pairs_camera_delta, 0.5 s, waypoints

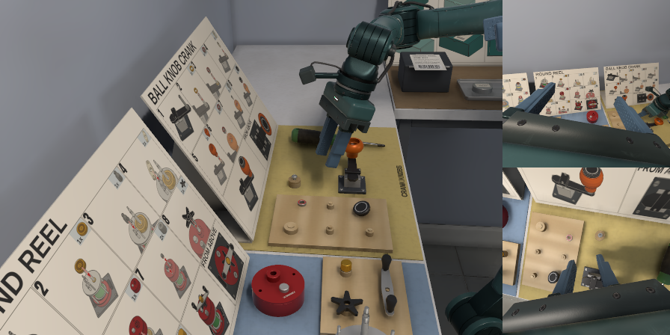R 140 -23 913, -27 87 42, -26 -49 83, 38. L 218 -118 431, -92 10 38, 34 -29 89, 110. Camera 546, -5 -85 -52

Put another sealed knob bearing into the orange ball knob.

R: position x=-42 y=+55 z=-23 rotation rx=-0.5 ry=-3.5 rz=-1.5 grip=-10 | L: position x=+0 y=+0 z=+0 rotation rx=+0.0 ry=+0.0 rz=+0.0
